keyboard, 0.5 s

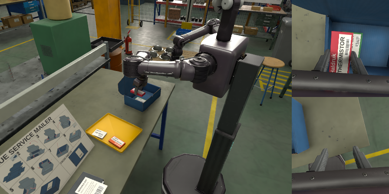R 208 745 1385, -19 97 12, 56 0 83, 56. L -35 754 1136, -19 97 12, 56 0 83, 44. Base. Camera 1742, 2 58 82, 100 -3 0

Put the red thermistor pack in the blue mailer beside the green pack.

R> d1 w1 L> d60 f14 w97 x2
